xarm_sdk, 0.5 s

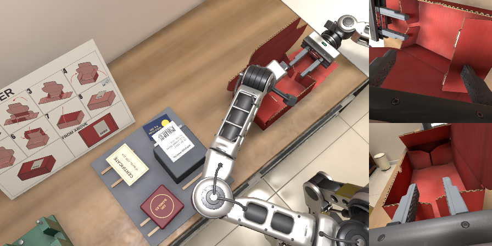R 470 -105 70, -7 98 -18, 100 7 2, 38. L 465 36 146, 14 -56 -81, 3 83 -56, 100. Camera 201 541 1059, 31 -23 -92, -59 -81 1
right.set_servo_cartesian([469.7, -104.8, 70.0, 172.7, -79.8, 101.4])
right.set_gripper_position(293)
left.set_servo_cartesian([465.0, 36.4, 146.0, -145.3, 7.7, -176.7])
left.set_gripper_position(776)

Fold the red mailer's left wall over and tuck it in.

right.set_servo_cartesian([472.1, -106.1, 48.6, 174.6, -77.8, 98.9])
right.set_gripper_position(288)
left.set_servo_cartesian([468.3, 23.7, 121.3, -142.1, 9.2, -176.5])
